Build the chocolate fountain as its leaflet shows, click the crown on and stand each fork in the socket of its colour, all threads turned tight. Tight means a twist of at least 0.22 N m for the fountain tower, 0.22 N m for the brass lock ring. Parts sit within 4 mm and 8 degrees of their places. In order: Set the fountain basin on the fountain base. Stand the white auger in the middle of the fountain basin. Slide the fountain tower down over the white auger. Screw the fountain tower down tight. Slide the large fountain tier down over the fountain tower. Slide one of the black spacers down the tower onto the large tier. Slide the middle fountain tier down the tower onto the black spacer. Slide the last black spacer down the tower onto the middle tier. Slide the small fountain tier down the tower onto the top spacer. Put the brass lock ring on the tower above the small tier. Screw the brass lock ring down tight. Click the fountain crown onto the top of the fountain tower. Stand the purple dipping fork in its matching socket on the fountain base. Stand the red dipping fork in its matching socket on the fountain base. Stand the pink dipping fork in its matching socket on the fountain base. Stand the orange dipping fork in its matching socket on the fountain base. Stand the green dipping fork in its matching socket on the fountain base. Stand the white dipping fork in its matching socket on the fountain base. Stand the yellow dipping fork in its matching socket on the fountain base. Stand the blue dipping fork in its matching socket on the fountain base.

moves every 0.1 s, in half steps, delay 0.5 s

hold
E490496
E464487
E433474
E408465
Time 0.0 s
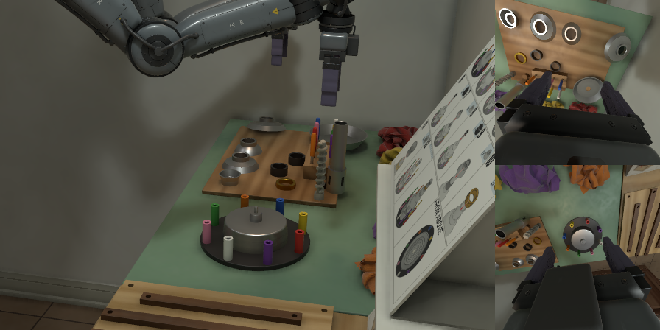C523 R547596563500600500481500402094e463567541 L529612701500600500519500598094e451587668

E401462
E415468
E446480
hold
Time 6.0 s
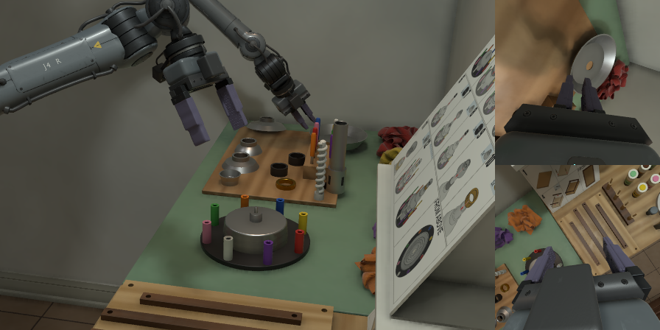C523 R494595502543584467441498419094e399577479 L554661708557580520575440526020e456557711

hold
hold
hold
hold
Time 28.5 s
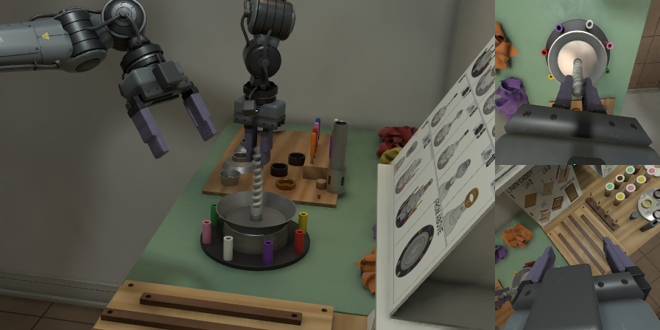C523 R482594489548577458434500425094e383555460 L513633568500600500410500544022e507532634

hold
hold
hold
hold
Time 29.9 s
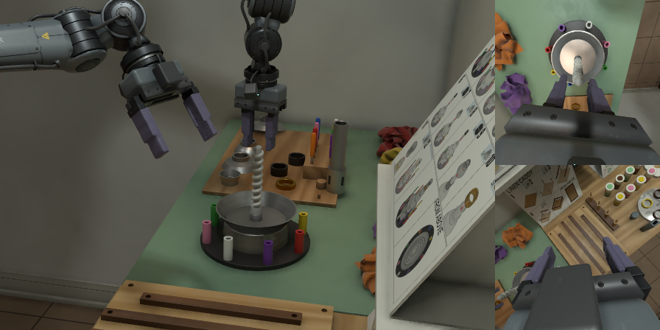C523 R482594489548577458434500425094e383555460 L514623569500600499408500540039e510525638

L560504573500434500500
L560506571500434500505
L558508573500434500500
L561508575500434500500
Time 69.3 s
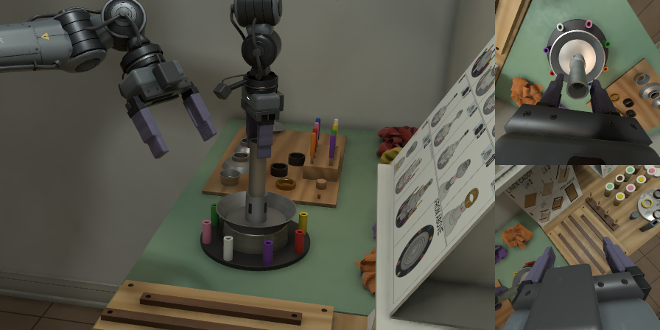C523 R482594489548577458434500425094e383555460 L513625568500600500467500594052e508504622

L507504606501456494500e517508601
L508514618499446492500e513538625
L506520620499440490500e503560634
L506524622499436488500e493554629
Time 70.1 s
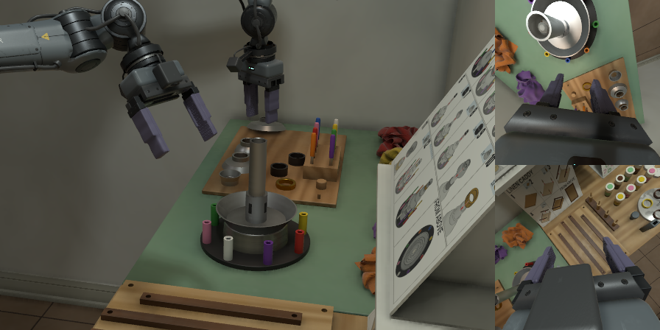C523 R482594489548577458434500425094e383555461 L515619600508600503425504566052e512505657

L508532620490420483508e442526601
L510532616488420481500e436520598
L510534616486420479503e420532597
L508534618484420479500e412528592
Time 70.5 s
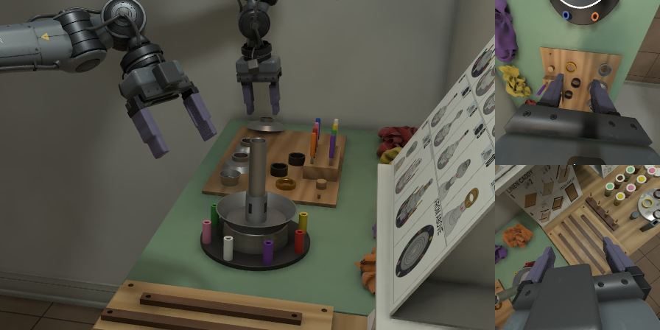C523 R482594489549577458434500424094e383555461 L517625627516599506402515516052e505513682

L508534620482420477500e416512575
L510534618480422478500
L510534616480426478503
L508536618478428476500
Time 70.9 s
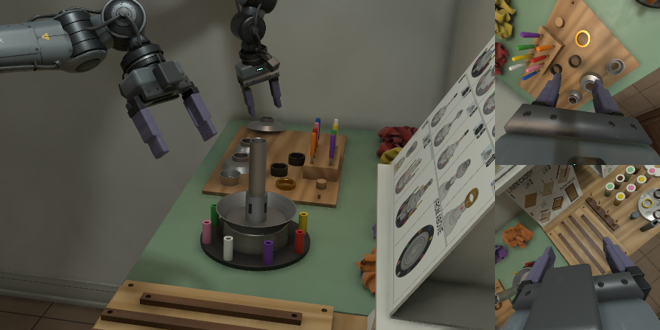C523 R482594489548577458434500424094e383556461 L519633654525596510415527454063e490520705

L510536616476432476500
L510534616476434478500
L510534616476438478500
L508536616478444478500
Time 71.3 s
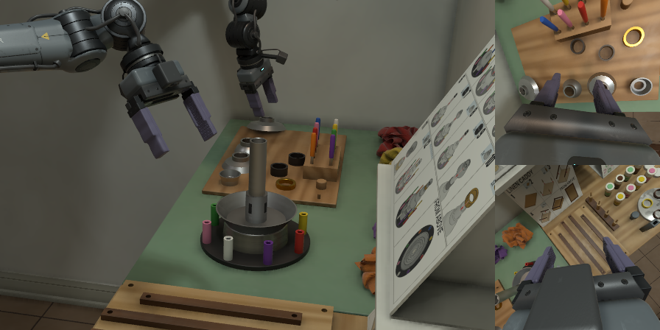C523 R482594489548577458434500424094e383555461 L521641681533593515463527411066e473521719

L508538616478448480500
L508538614478454482500e505518494
L508536612483462483500
L509532600487474489500
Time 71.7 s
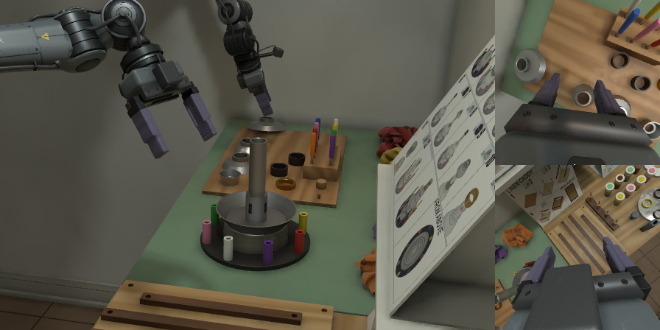C523 R482594489548577458434500425094e383555461 L523647704540590517511514402066e464522724

L504530588492484495500
L503522564498494496500
L501514538
L501506516
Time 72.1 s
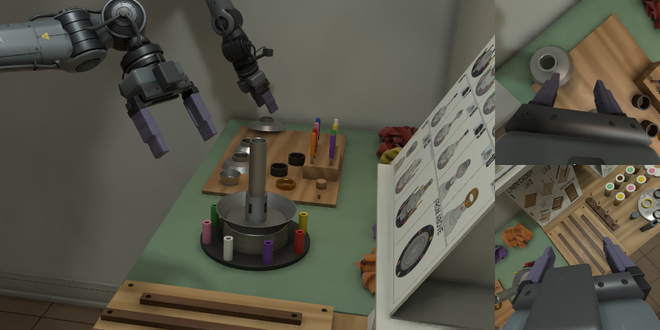C523 R482594489548577458434500425094e383555460 L525657733547586520551492414066e462527724

L501502506e494502501
Le494502503
L498500500
hold
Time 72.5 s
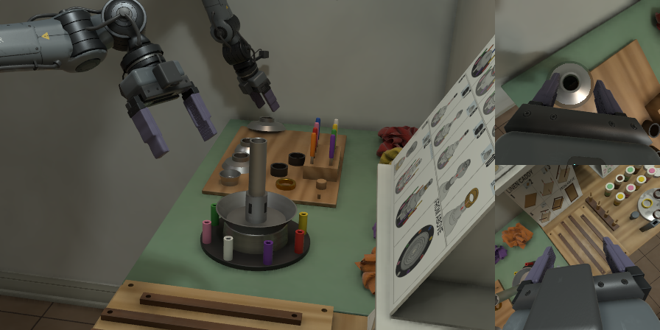C523 R482594489548577458434500425094e383555460 L525662748548585520556487418066e464533721

hold
L502512500
L502526500500498502500
L502534498
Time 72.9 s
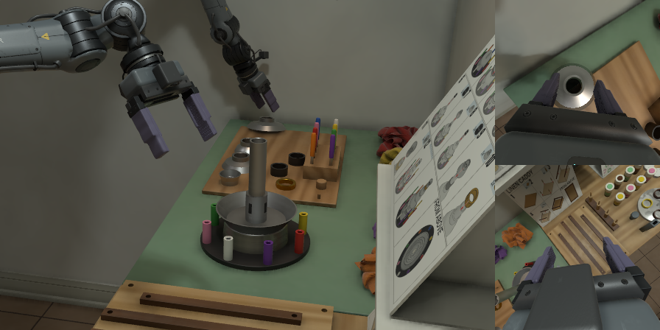C523 R482594489548577458434500425094e383555460 L525662749548585520556487418066e463534721

L502534500500500502500
L500528500
L500520500
L500510500
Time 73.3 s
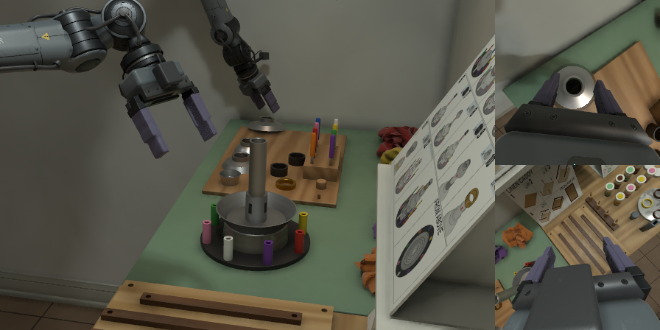C523 R482594489548577458434500425094e383555460 L526665749548586520557488419066e464536720

hold
hold
L500500500500500500460
L500500500500500500460
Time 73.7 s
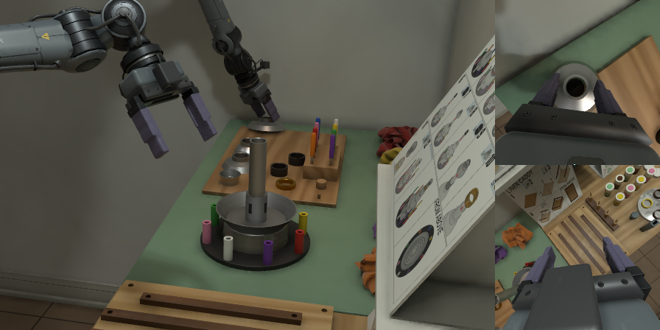C523 R482594489548577458434500425094e383555460 L526670749547586521557488419066e466542717

L500500500500500500460
hold
L500500498500500500460
L500502498500500500490
L500502498500500500490
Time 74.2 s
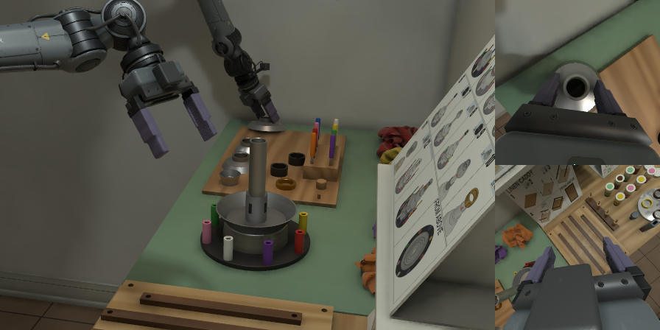C523 R482594489548577458434500425094e383555460 L526671749547586520557488419066e466543716

L500502498500500500490
hold
hold
hold
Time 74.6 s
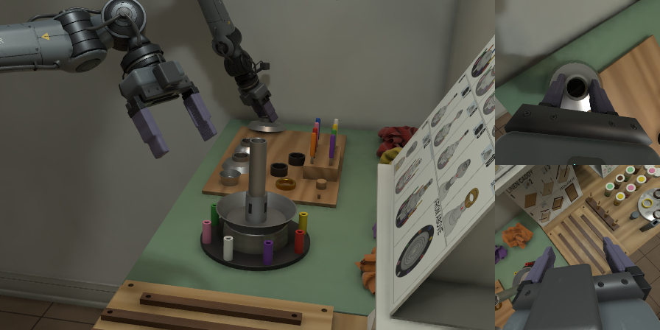C523 R482594489548577458434500425094e383555460 L526671749547586521557489419047e466543716

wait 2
L500488500
L502472498
L503460484
L499454460
L496446428500504500500
L496440404500508498500
L497440392500514498500
L496442384502520498500
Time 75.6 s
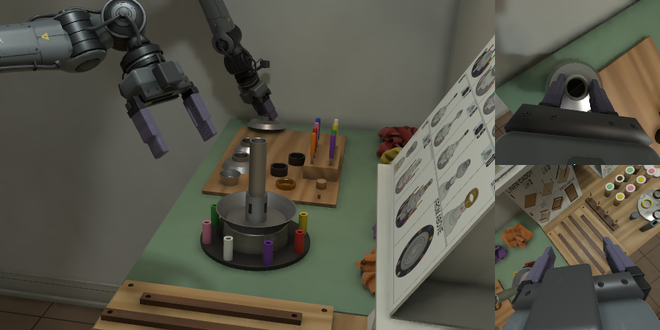C523 R482594489548577458434500425094e383555461 L526667749547586521557489419047e465537719

L496444382502524496500
L496446380502526496500
L496450378502528498500
L495452376502530496500
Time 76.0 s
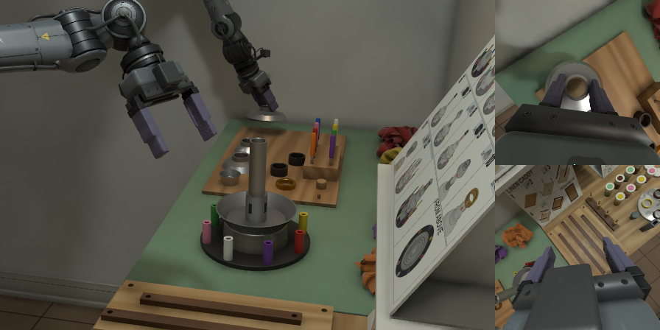C523 R482594489548577458434500425094e383555461 L525655731548585519554489416047e459525726

L495452376502532496500
L493454376502534496500e516498495
L495456374502536496500
L495458374501536494500
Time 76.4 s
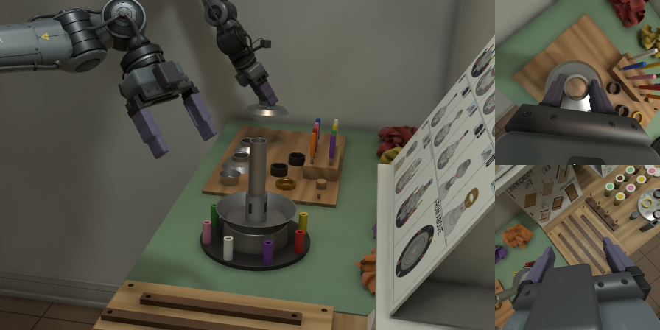C523 R482594489548577458434500425094e383555461 L524642704553584512537490408047e455520728

L491460374502536496500
L493460372502536496500
L493462372504536496500
L491464370504534496500e561520463
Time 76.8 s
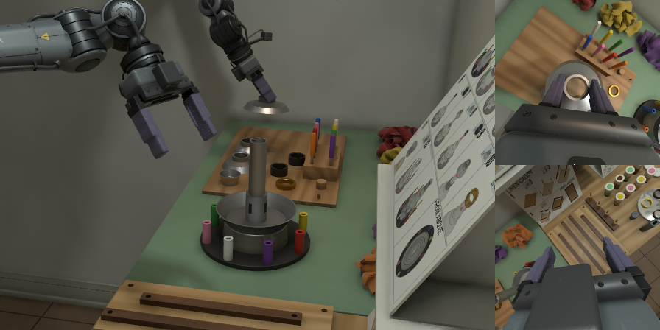C523 R482594489548577458434500425094e383555460 L523631676557582499512491401047e458520727

L491466370502534496500e568518454
L493468370502534496500e573518444
L491472372502532496500e575520433
L489472370502530496500e578518421
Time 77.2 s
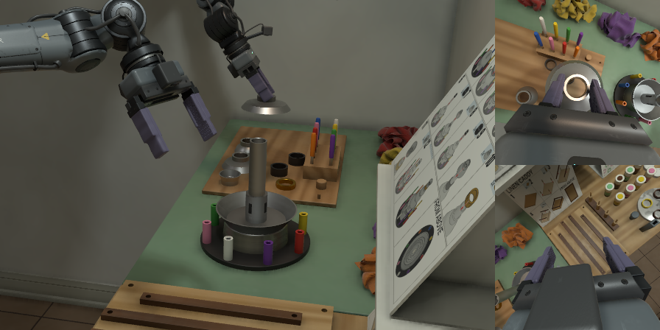C523 R482594489548577458434500425094e383555460 L521622648558580485483493402047e466524723

L489474370502526498500
L491478370502524498500
L491482372502522498500
L492486378502518498500
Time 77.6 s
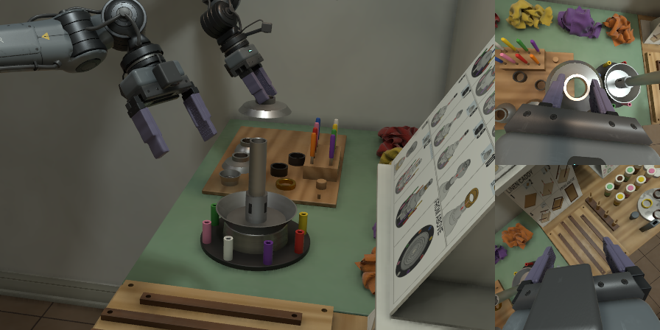C523 R482594489548577458434500425094e383555460 L519615618555579471458496409047e483528710

L493494394500510498500
L493502416500504500500e527514413
L496512450
L500520476
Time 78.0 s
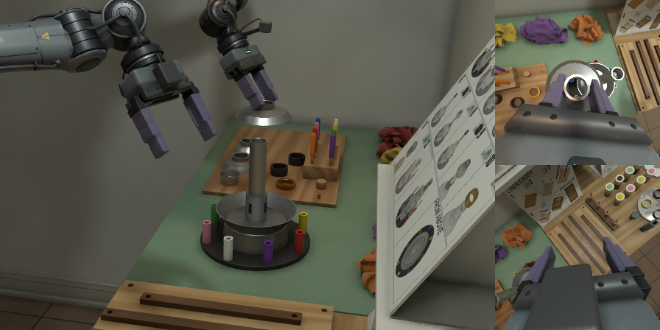C523 R482594489548577458434500425094e383555460 L517610593550578463442498418047e495531694

L499528494
L500528498
L498518502
L498506502
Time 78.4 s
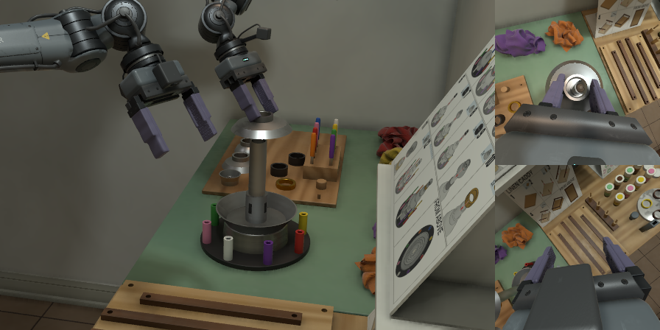C523 R482594489548577458434500425094e383555460 L515609567547578459435499424047e505536669

hold
hold
hold
L500502500
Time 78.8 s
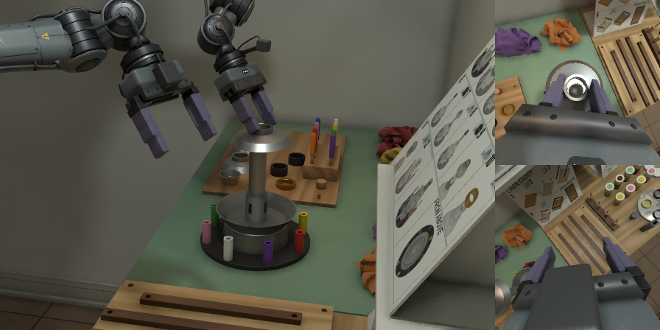C523 R482594489548577458434500425094e383555460 L515615566547578459435500424047e504538668

L498504500
L496508500
L496508502
L498508502
L500508502
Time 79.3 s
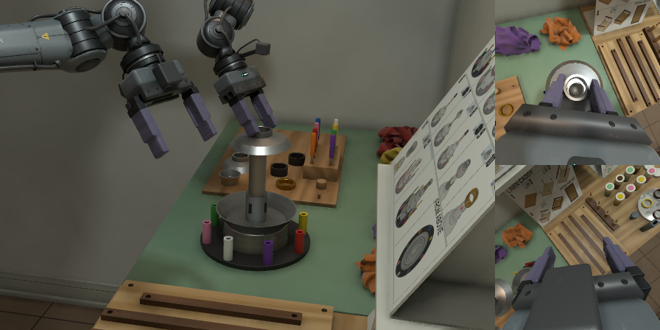C523 R482594489548577458434500425094e383555460 L515616566547578459435499424047e504539668

L500510500
L500512500
L498498502
L500494502
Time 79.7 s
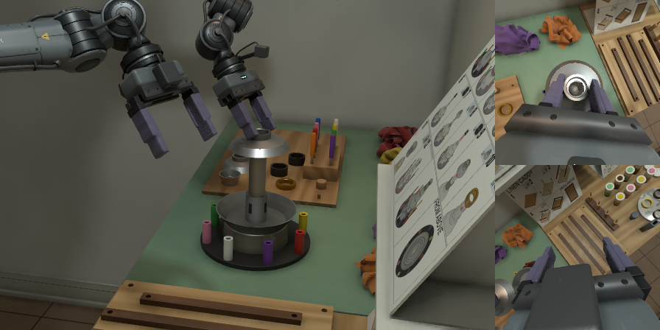C523 R482594489548577458434500425094e383555460 L514617566547578459435500424047e504539668

L502496500
hold
hold
hold
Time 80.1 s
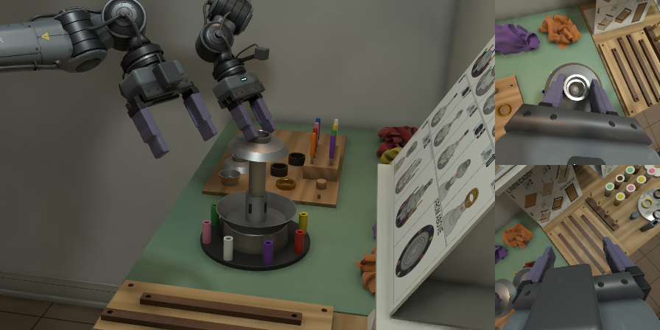C523 R482594489548577458434500425094e383555460 L514619566547578459435499424047e504539668

L500494500
L500490500
hold
hold
hold
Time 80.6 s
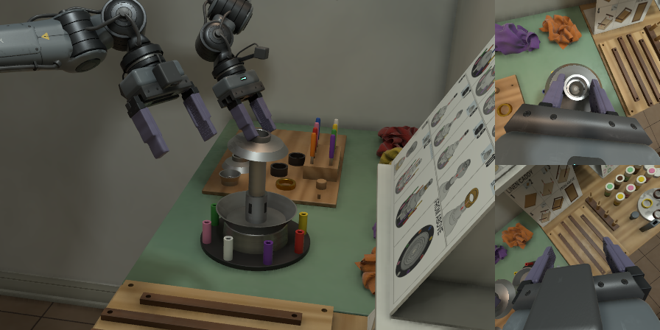C523 R482594489548577458434500425094e383555460 L515618566547578459435500424047e504539668

hold
hold
hold
L498504500
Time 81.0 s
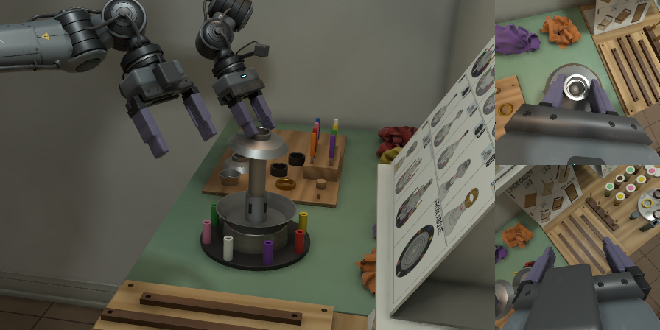C523 R482594489548577458434500425094e383555460 L515617566547578459435500424047e504539668

L498508500
L498510500
L500508500
L500508500
L500506500
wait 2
L500520500
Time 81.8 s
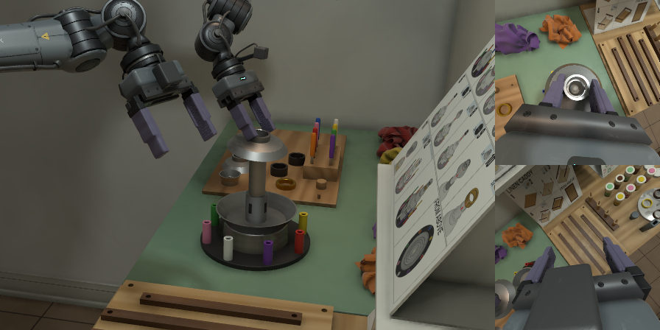C523 R482594489548577458434500425094e383555460 L514618566547578459435500424047e504540668

L500540500
L500554500
L500562500
L500564500
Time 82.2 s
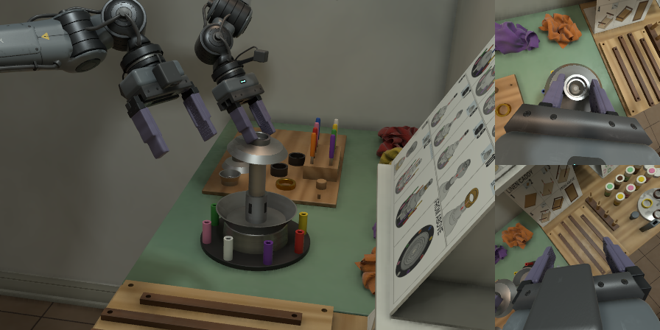C523 R482594489548577458434500425094e383555460 L514619566547578459435500424047e504540668

L500564500
L500560500
L502554500
L502540500
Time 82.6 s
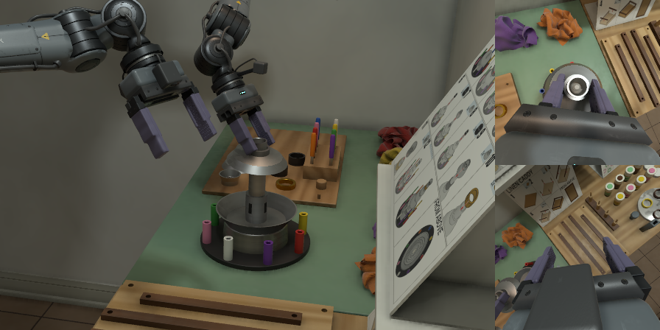C523 R482594489548577458434500425094e383555460 L514627566548578459435500424047e503542666

L502522500
L502510500
L500504500
hold
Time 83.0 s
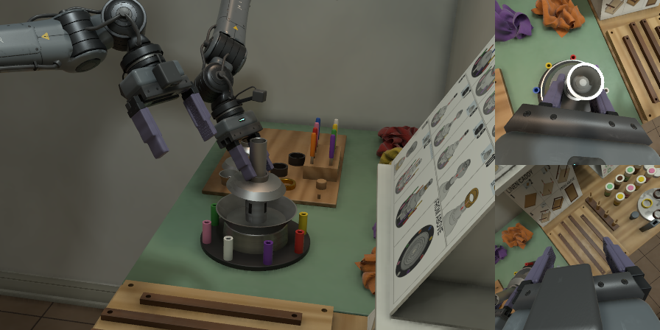C523 R482594489548577458434500425094e383555460 L514642566547578459435500424047e501547662

hold
L500500500500500500500
hold
hold
